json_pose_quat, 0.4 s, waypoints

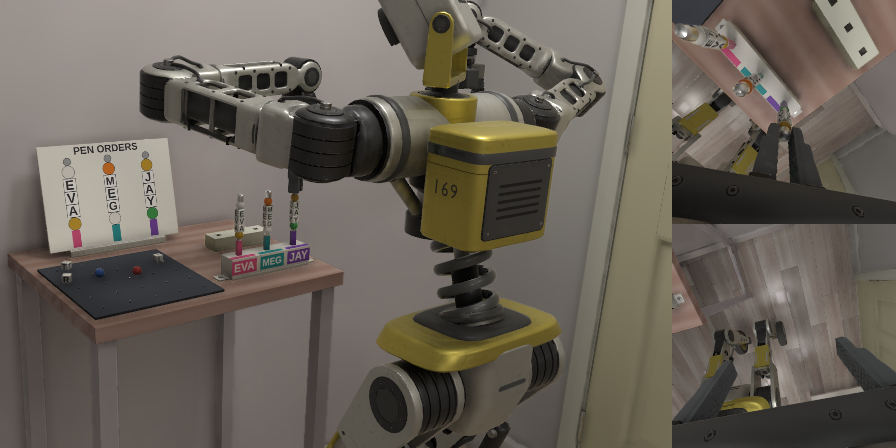R 278 -275 271, 0 0 -100, 0 -100 0, 110. L 375 32 153, 0 0 -100, 63 -78 0, 12. Base. Camera -796 860 501, 75 -60 -28, -61 -79 6
{"right": {"position": [0.278, -0.275, 0.271], "rotation": [0.000, -1.000, 0.000, 0.000], "gripper": 0.110}, "left": {"position": [0.375, 0.032, 0.153], "rotation": [0.000, 0.943, 0.333, 0.000], "gripper": 0.012}, "base": [0.000, 0.000, 0.000]}

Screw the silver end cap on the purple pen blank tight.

{"left": {"position": [0.375, 0.031, 0.153], "rotation": [-0.002, 0.996, -0.084, 0.000], "gripper": 0.009}}
